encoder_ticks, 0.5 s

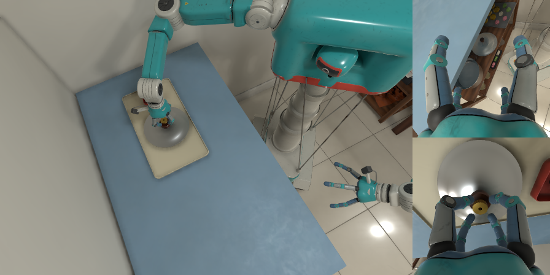R joints -3 84 -10 97 82 -78 -157, 325 -587 74, -1 -1 -100, -96 27 1, 40, tips 0 -26 123, 27 0 123, 0 27 123, -26 0 123. L joints 37 36 -41 87 -82 69 -136, 438 94 67, -14 -78 -61, -95 -7 31, 126, tips 0 73 123, 73 0 123, 0 -73 123, -73 0 123. Torso joints 475. Base. Camera 749 -242 965, -39 -16 -91, -25 97 -6
2019,3000,1938,3151,2978,1155,264,40,0,-26,123,27,0,123,0,27,123,-26,0,123,2472,2463,1585,3036,1120,2828,505,126,0,73,123,73,0,123,0,-73,123,-73,0,123,475,0,0,2048

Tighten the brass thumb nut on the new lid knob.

2015,2998,1939,3154,2973,1162,267,20,0,-17,123,17,0,123,0,16,124,-18,0,123,2472,2463,1585,3036,1120,2828,505,126,0,73,123,73,0,123,0,-73,123,-73,0,123,475,0,0,2048
